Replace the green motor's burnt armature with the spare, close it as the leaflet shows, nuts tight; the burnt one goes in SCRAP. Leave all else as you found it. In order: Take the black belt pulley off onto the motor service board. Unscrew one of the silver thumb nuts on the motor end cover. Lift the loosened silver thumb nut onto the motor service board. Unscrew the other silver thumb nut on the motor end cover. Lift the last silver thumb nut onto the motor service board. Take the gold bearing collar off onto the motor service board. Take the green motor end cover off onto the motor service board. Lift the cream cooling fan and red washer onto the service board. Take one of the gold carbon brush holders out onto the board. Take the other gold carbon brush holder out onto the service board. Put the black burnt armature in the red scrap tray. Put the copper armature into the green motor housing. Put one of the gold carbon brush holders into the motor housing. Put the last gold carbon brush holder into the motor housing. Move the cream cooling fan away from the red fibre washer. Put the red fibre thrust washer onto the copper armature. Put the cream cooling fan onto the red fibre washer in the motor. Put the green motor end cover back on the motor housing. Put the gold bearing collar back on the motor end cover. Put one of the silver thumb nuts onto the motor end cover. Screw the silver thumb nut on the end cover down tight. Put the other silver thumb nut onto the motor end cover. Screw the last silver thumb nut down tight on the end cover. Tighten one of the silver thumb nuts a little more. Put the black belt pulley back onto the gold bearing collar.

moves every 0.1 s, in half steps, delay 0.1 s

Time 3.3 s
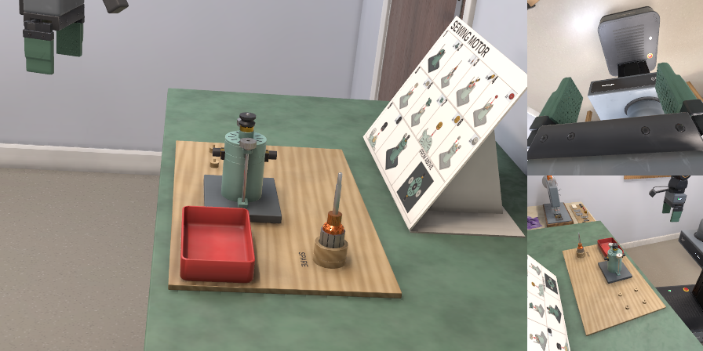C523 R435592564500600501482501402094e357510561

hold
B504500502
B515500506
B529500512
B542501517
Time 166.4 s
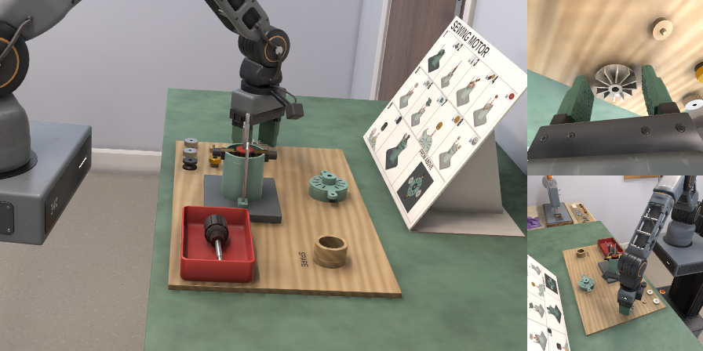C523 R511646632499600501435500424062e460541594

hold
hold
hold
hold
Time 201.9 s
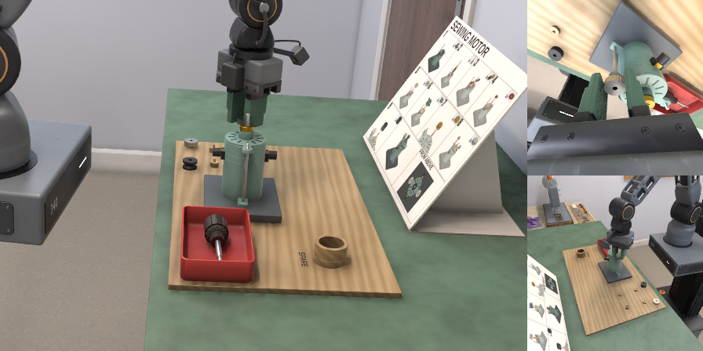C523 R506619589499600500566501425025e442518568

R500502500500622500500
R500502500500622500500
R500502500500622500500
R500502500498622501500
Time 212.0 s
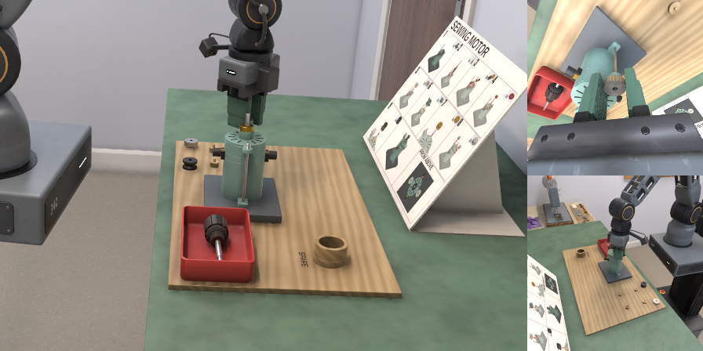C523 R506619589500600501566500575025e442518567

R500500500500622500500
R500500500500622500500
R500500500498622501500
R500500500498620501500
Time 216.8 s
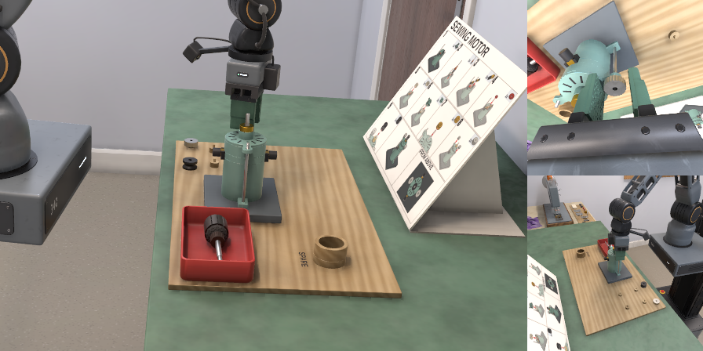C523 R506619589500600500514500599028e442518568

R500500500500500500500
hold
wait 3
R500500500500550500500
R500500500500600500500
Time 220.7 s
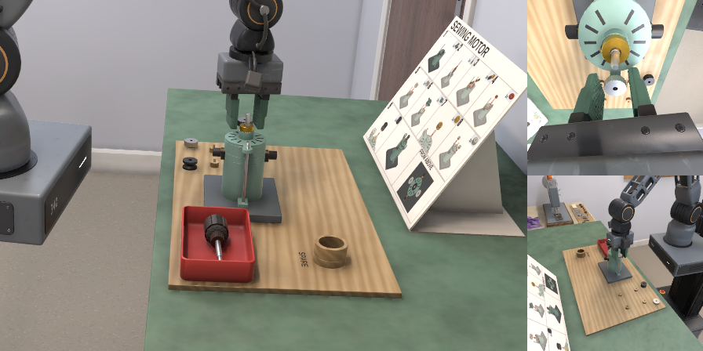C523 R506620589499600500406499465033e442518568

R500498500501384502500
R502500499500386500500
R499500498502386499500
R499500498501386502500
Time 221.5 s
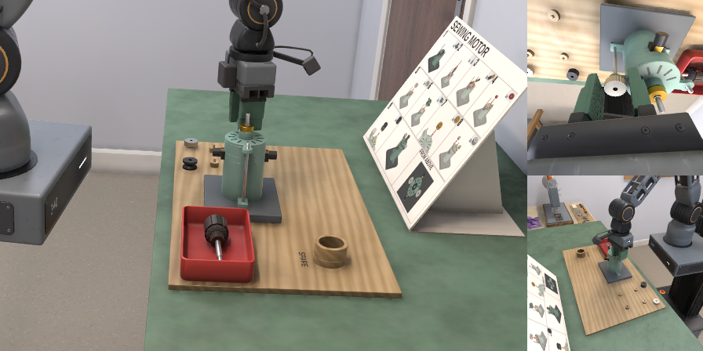C523 R506619589499600500546500411033e442518568

R500500500500432500500
R500500500500482500500
R499500498500542500500
R500500500500588500500
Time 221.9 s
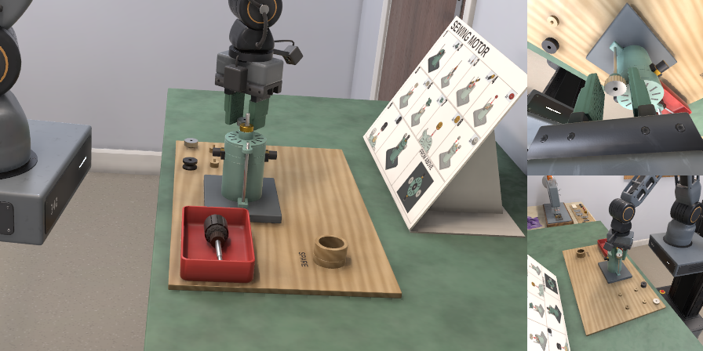C523 R506619589499600500580500441028e442518568

R500500500500610500500
R500500500500614500500
R500500500500614500500
R500500500500614500500
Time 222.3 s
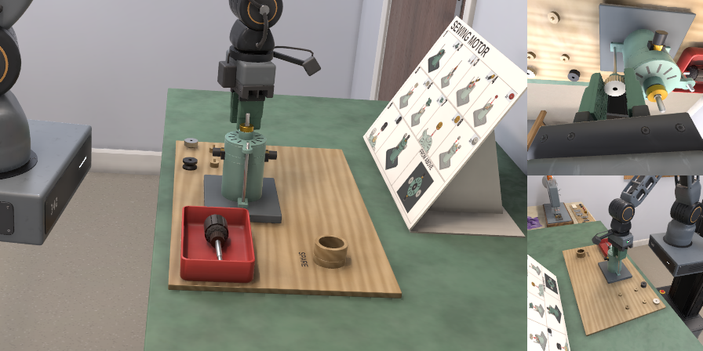C523 R506620589499600500524500403024e442518568

R500500500500614500500
R500500500500612500500
R500500500498614501500
R500500500498614501500
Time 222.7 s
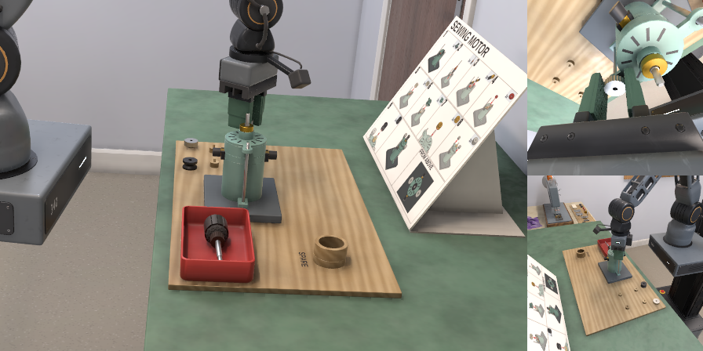C523 R506620589499600501435500424024e442518568

R500500500500614500500
R500500500500612500500
R500500500500614500500
R500500500498614501500
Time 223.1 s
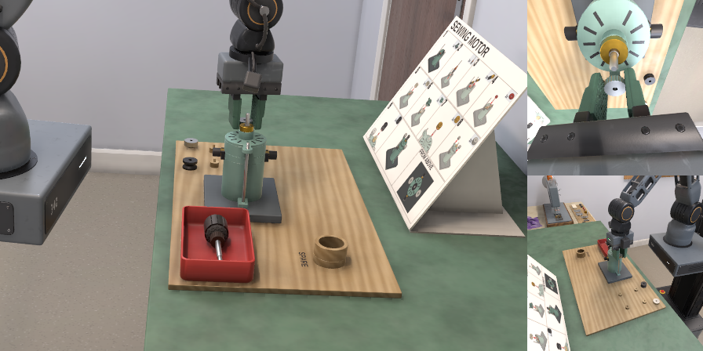C523 R506620589499600501400499498024e442518567

R500500500498614501500
R500500500499606498500
R500500500499566498500
R500500500500524500500
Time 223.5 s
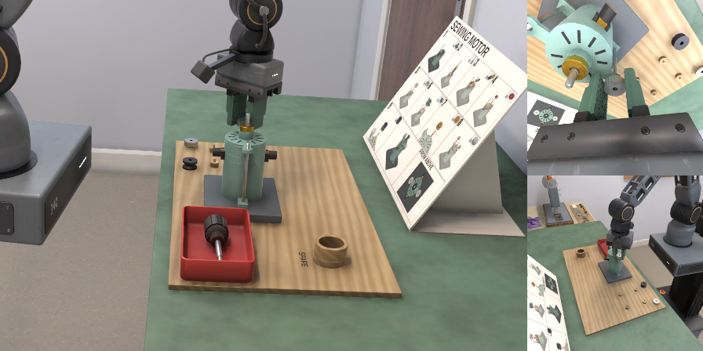C523 R506620589499600501427499569024e442518567

hold
hold
R500500500500500500511
hold
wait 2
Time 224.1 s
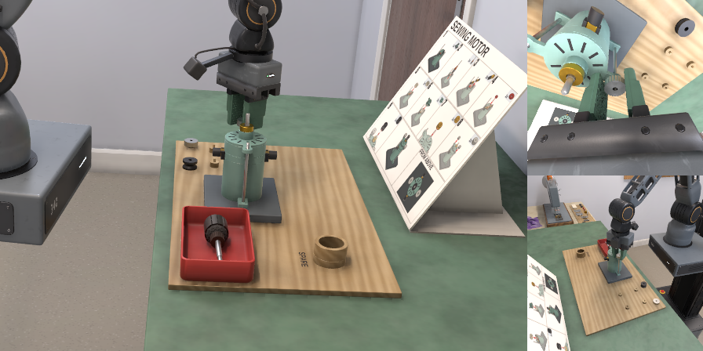C523 R506620589499600501431499572024e442518567

hold
hold
R500496500
R500484500500496500500
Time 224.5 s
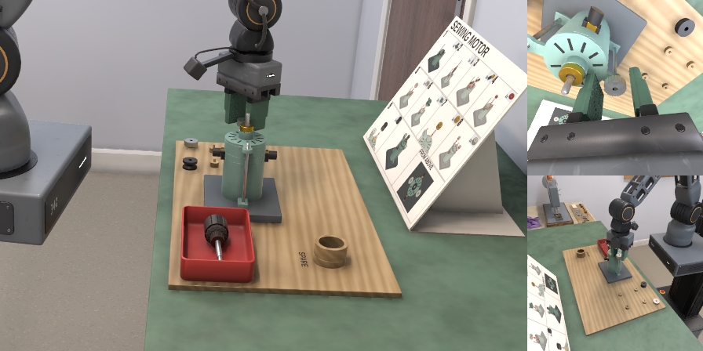C523 R506620589499600501431499572035e442518567

R498468504500486500500
R487458525500456500500
R475456550500426500500
R464472571500406500500
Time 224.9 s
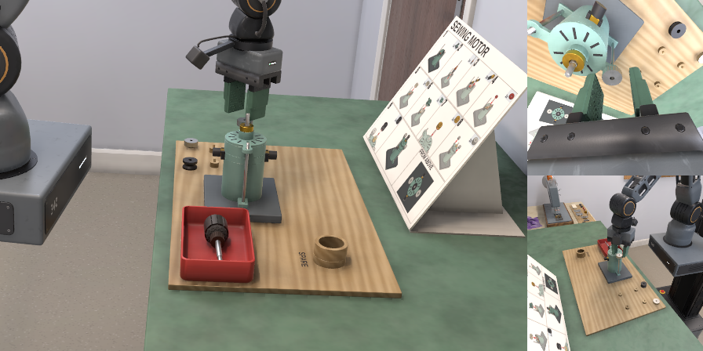C523 R504613592499600501416499555035e437516568

R455490583500398500500
R451510588501396502500
R453522589501394502500
R455534585501394502500
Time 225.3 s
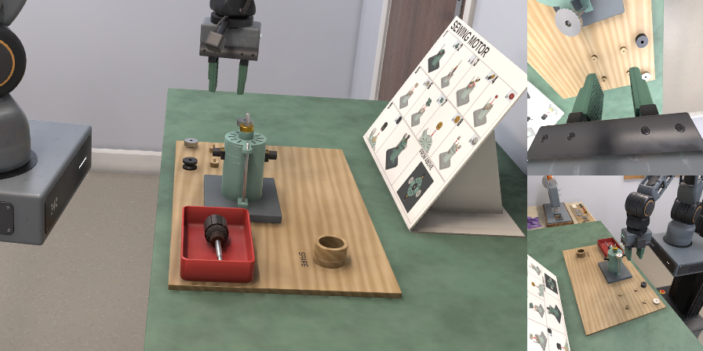C523 R496611607499600500400499493035e434516571

R457542581500394500500
R460554576501394502500
R465564570501396502500
R471574558503398500500
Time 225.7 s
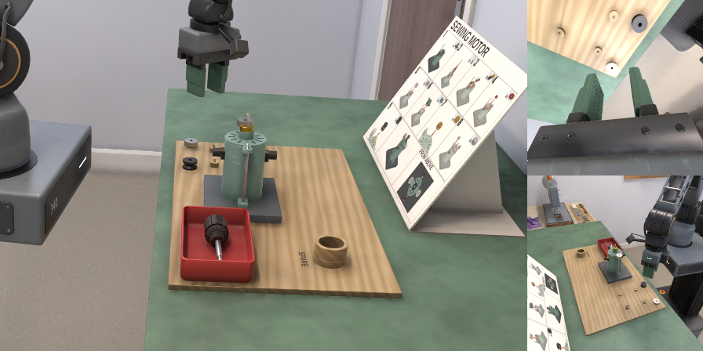C523 R486620625499600499435499424035e436519580

R477578543503404500500
R485568524501424502500
R495548509500450500500
R498522501502476499500
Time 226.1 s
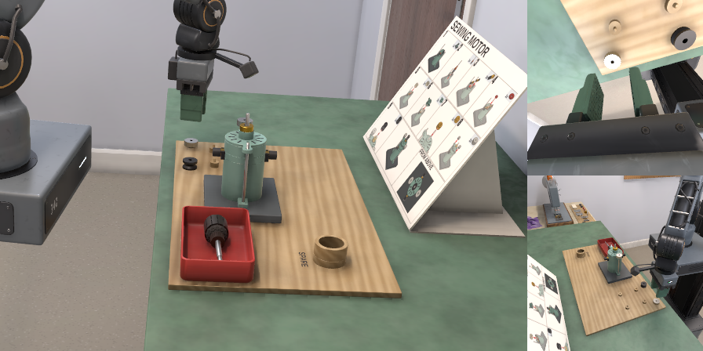C523 R481635634499600499498499400035e441525590

R500508500
hold
R500500500500500500500
R500500500
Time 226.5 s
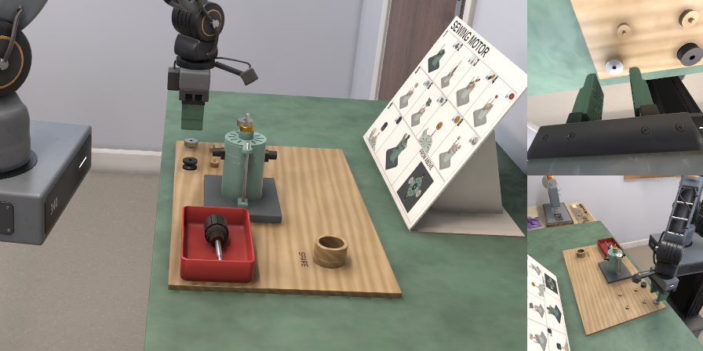C523 R481638634499600500508500400035e442526592

R500512500
R501526502
R501536502
R500540500
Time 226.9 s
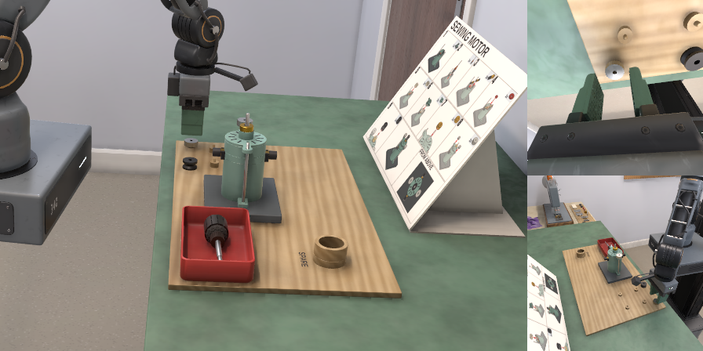C523 R481643635499600500509500400035e444529594

R500534500
R502522499
hold
R500502500
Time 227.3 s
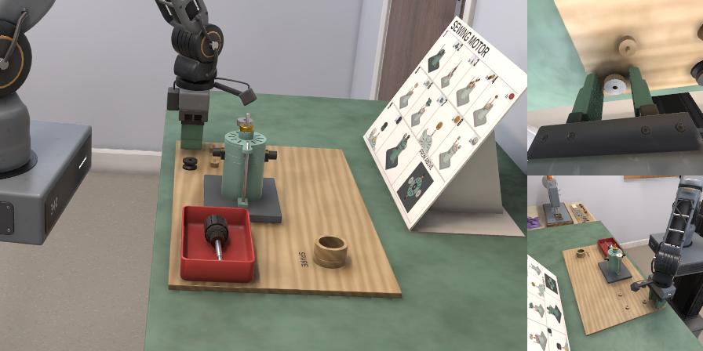C523 R481648635499600500508500400035e446531596

R500500500500500500481
hold
hold
hold
hold
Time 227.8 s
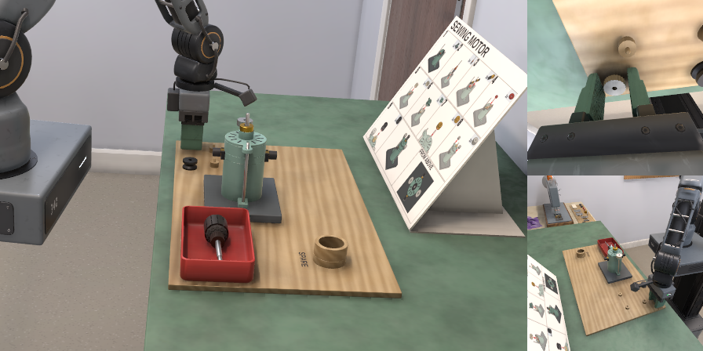C523 R481648635499600500508500400025e446531596

hold
hold
hold
R500480500500488500500
R502456496500474500500
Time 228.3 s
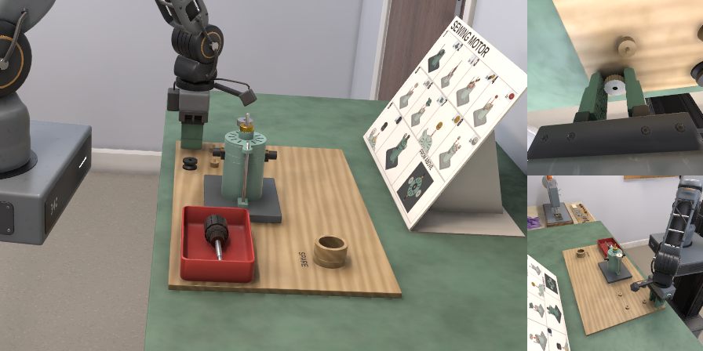C523 R482647635499600500512500401024e446531595

R507430480500448500500
R514414462500424500500
R519410445500412500500
R526416432500410500500
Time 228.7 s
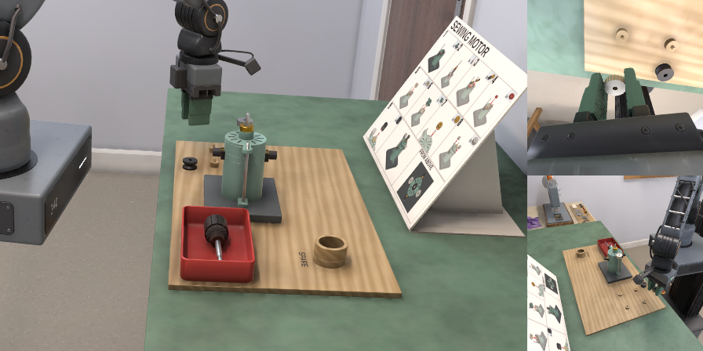C523 R484632629500600500551500414024e441524588

R530428421498410501500
R533436414498408501500
R533442409497408500500
R535448405499408498500
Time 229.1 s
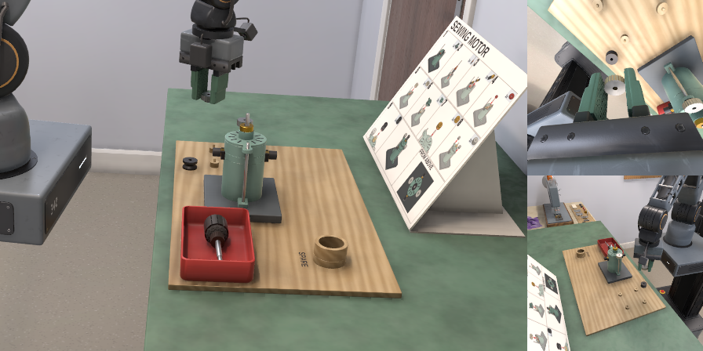C523 R490617612499600501594501465024e435517575

R536454402498408501500
R538462398498408501500
R538468398499408498500
R539474397499408498500
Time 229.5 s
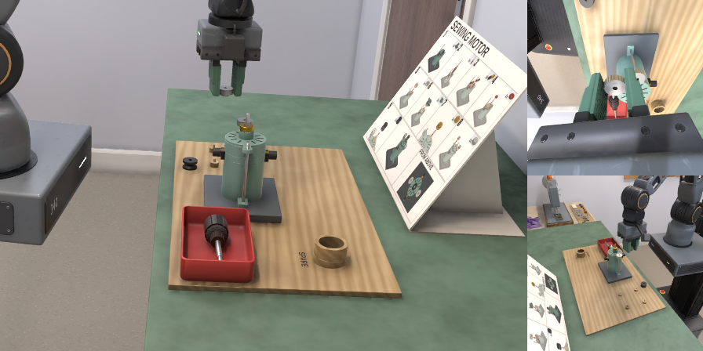C523 R498607592499600501595500532024e431514566

R540486394499408498500
R539500400497412500500
R531522418497422500500
R521542446500440500500
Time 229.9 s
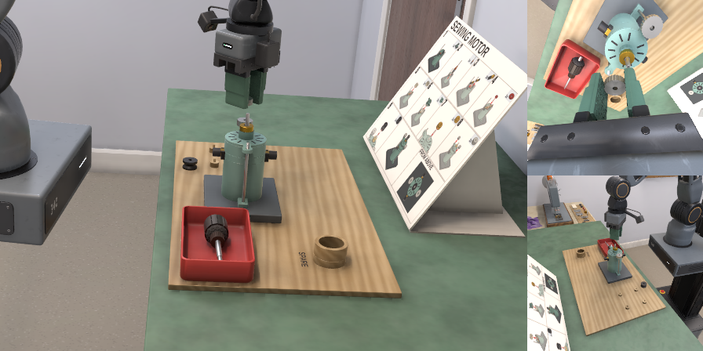C523 R506605571500600501556499583024e432514561

R511550471500466500500
R503546490
R500528500
hold
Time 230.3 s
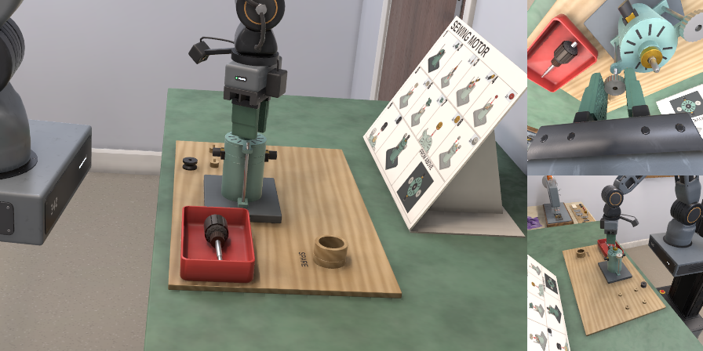C523 R508615565500600501537499593024e439516559

hold
hold
R500502500
R500508500
R500512500
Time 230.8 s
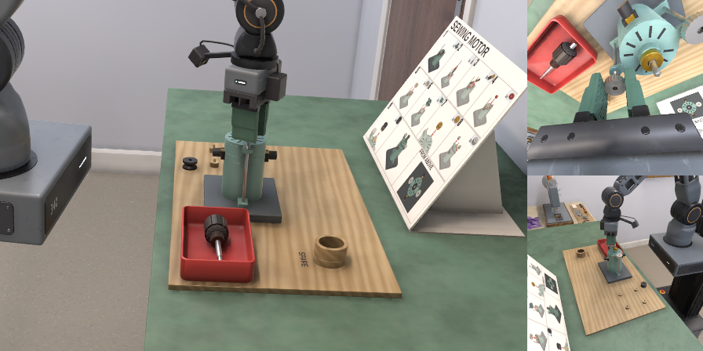C523 R508616565500600501537499593024e439516559

R500512500
R500510500
R500510500
R500508500
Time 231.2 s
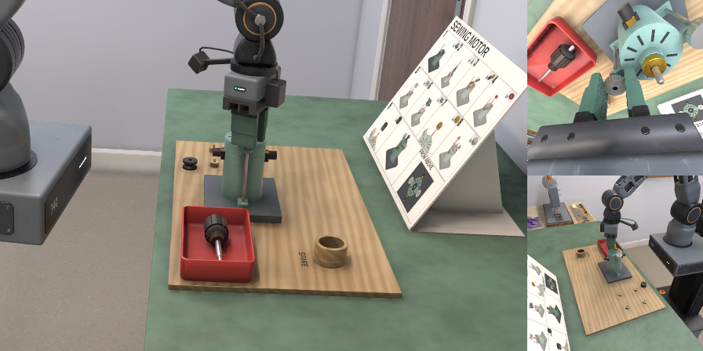C523 R508618565500600501537499593024e440517559

hold
R500500500
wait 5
R500500500500500500505
hold
R500502500500526500500
R500502500500574500500
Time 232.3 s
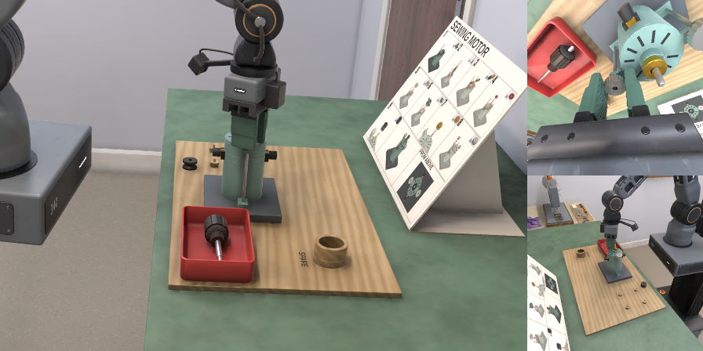C523 R508619565500600501537499593024e441517560

R500502500500608500500
R500502500500620500500
R500502500500622500500
R500502500500622500500
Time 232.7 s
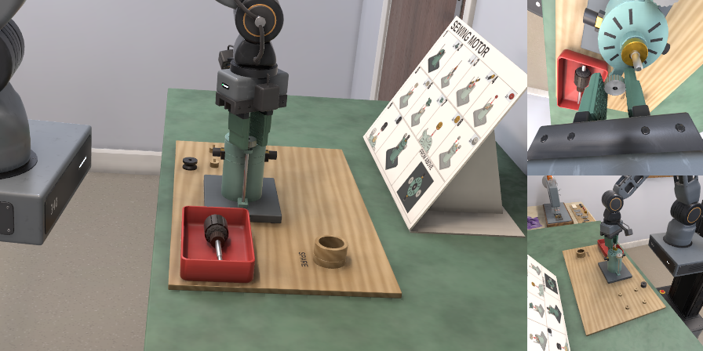C523 R508619565500600500592500539025e441517560

R500502500500622500500
R500502500501622502500
R500502500500622500500
R500502500500624500500
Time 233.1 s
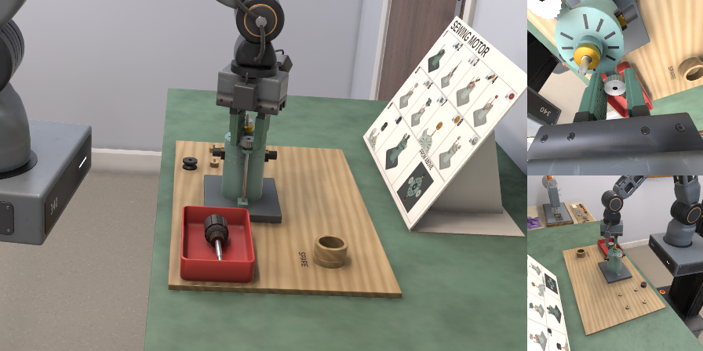C523 R508619565500600500593500463025e441517560

R500502500500624500500
R500502500502622499500
R500502500502620499500
R500502500501620502500
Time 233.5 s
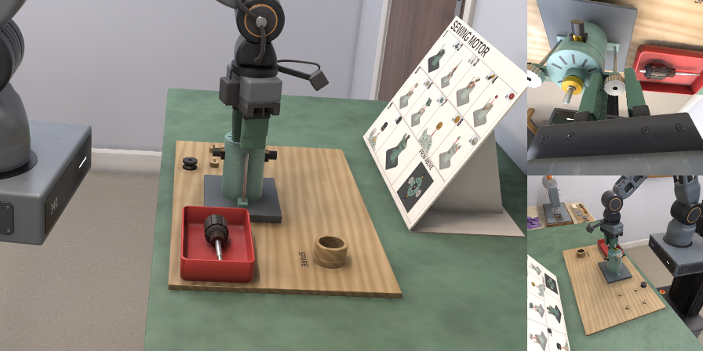C523 R508619565500600500528500404025e441517560

R500502500501622502500
R500502500500622500500
R500502500502622499500
R500502500502622499500
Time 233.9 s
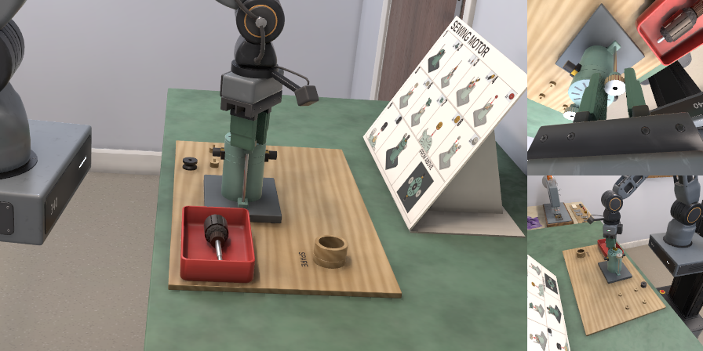C523 R508619565500600501443500418025e441517560

R500502500500620500500
R500502500500622500500
R500502500500620500500
R500502500500622500500
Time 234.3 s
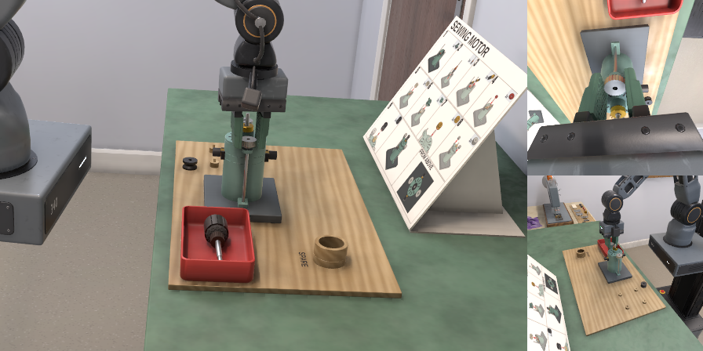C523 R508619565500600501400500493025e441517560

R500502500502622499500
R500502500502622499500
R500502500500594500510
R500502500500546500508
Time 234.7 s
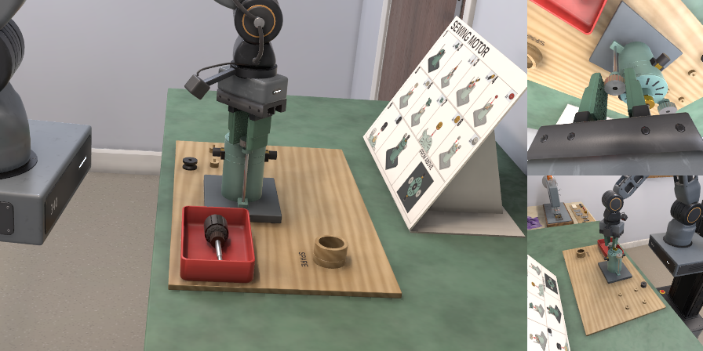C523 R508619565501600501433500574025e441517559

R500502500500488500500
R500502500500428500500
R500500500500390500500
R500498500500378500500
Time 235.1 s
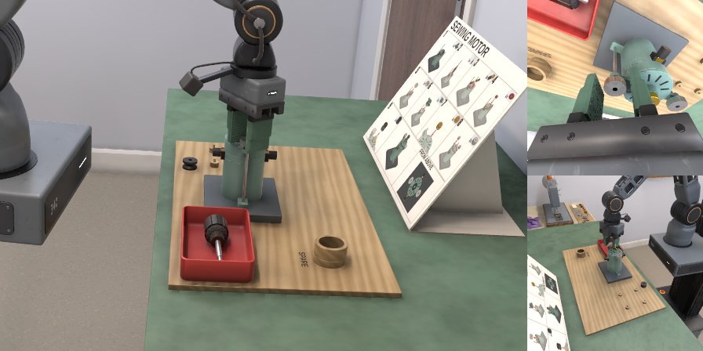C523 R508619565500600501431500572032e441517560

R500498500500378500500
R502500499500380500500
R502500499500378500500
R500500500500378500500
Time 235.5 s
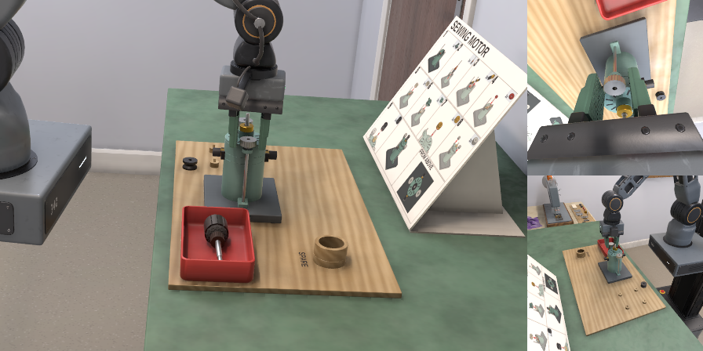C523 R508619565500600501400500491033e441517559

R498500501500380500500
R500500500500380500500
R500500500499378498500
R500500500499378498500
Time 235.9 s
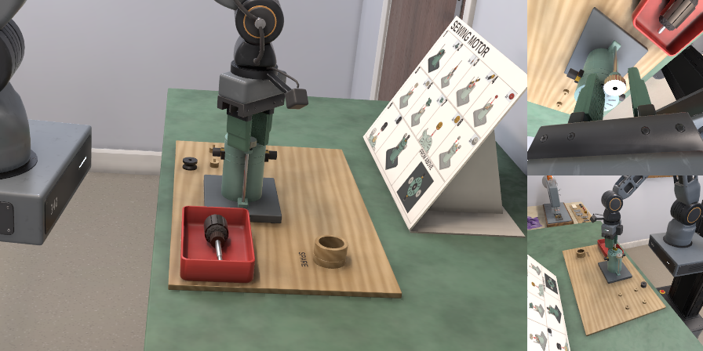C523 R508619565500600501445501417033e441517559

R500500500500380500500
R500500500500378500500
R500500500500378500500
R500500500500378500500
